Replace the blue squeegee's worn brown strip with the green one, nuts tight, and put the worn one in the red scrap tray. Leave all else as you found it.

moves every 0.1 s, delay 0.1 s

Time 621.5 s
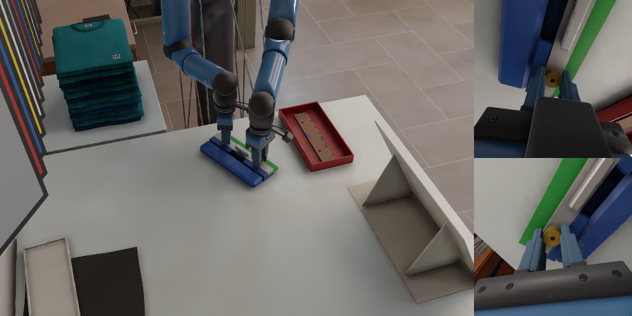C544 R489786565500600500493500400025e447738631 L517786539500600500559500581024e533715616

R500500499500512500500
hold
hold
R500499499499500500522 L500500501501501500522
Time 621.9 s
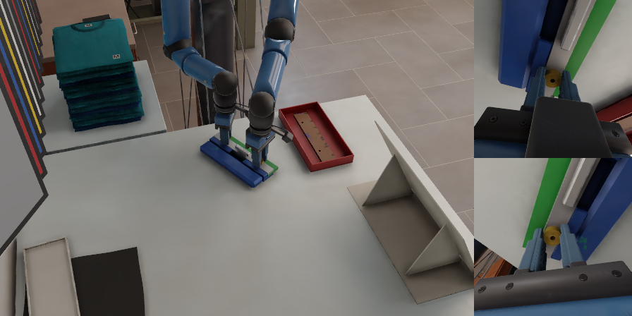C544 R489786565500600500479500402024e447738631 L517786539500600500559500581024e533715616

hold
hold
hold
R500500500 L500500500500500500500
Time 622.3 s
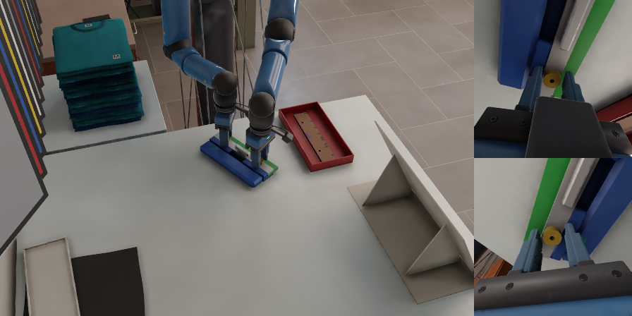C544 R489786565500600500479500402043e447738631 L517786539500600500559500581040e533715616

hold
R500499500 L500498499
R501491500498500498500 L500493500
R500480499495500496500 L500486500
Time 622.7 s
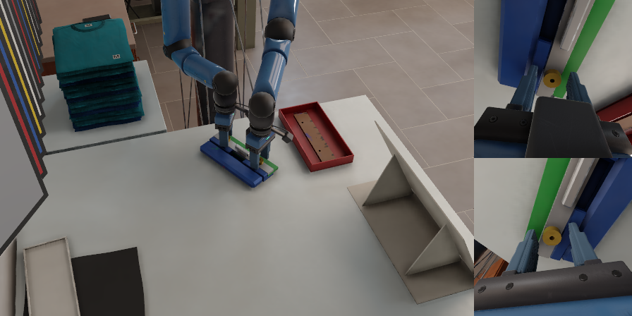C544 R489785564500600499479499402046e447738631 L517785539500600500559500581046e533715616

R496467500494498496500 L500476502500499500500
R491458503494496497500 L501467505500497500500
R483456505494492498500 L502464512500490500500
R477461507493489499500 L503464518500484500500
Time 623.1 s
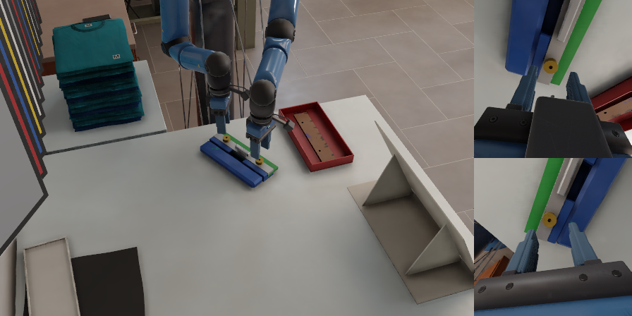C544 R487770565506599490484491402046e445738635 L517773540500600500555500583046e533716618

R480472506494491500500 L503468520500482500500
R487482504496494501500 L503474519501483500500
R494491501497497501500 L503482514500488500500
R498498500499499500500 L502489509499492500500
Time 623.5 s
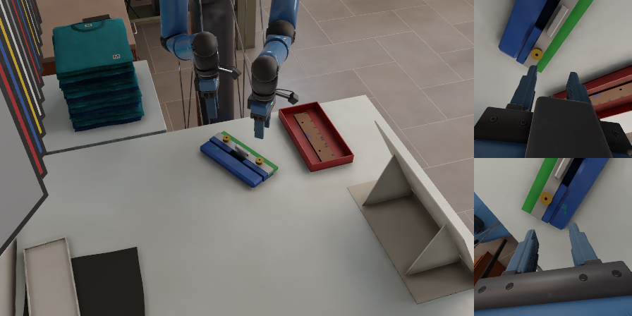C544 R479758567508598483495483402046e443736641 L518760548500600499533501594046e534721624

R500500500
L500499501
hold
hold
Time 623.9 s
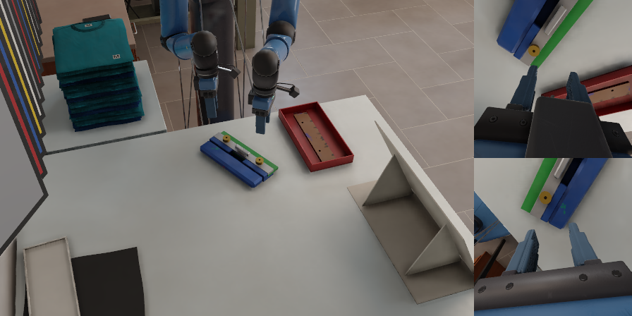C544 R479758567509598483496483402046e443736642 L519758550500600498528502596046e535723626

hold
hold
hold
hold
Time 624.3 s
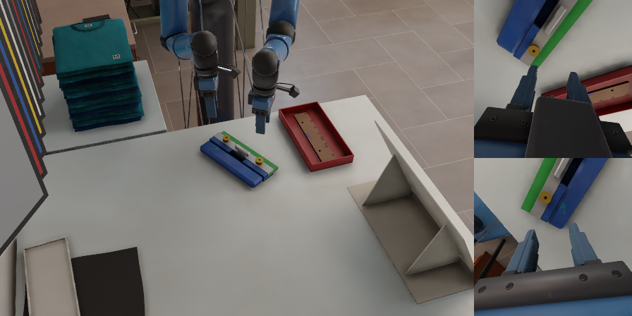C544 R479758567509598483496483402046e443736642 L519758550500600498528502596046e535723626

hold
hold
hold
hold
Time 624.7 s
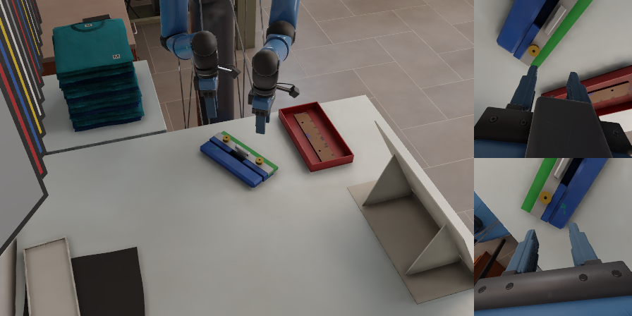C544 R479758567509598483496483402046e443736642 L519758550500600498528502596046e535723626

done
